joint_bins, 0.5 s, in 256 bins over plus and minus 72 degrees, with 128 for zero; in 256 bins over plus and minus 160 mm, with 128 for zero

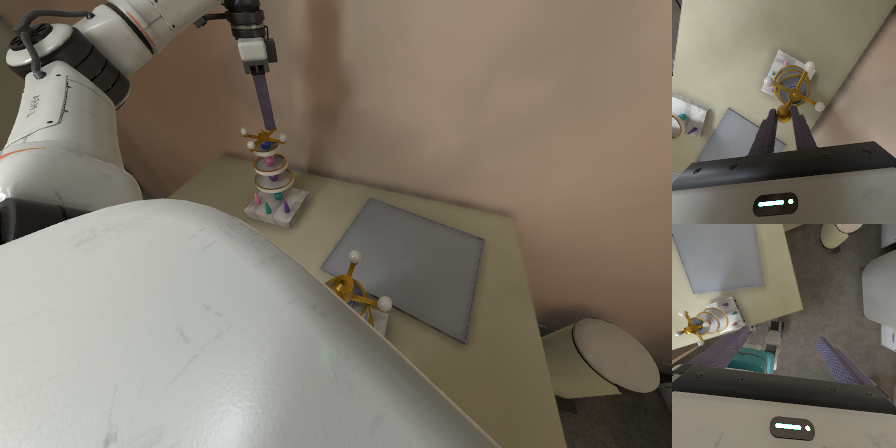R joints 157 38 -115 101 -37 102 -123, 325 -181 474, 0 0 -100, 0 -100 0, 128. L joints 127 76 -109 73 94 -109 147, 410 573 310, 0 -1 -100, 49 87 -1, 26. Torso joints 356. Base. Head 45 49. Camera 126 55 562, 47 46 -75, 70 -71 0

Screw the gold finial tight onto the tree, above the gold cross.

128 128 128 128 128 128 128 255 127 129 129 119 124 128 124 1 128 128 128 128 128 128
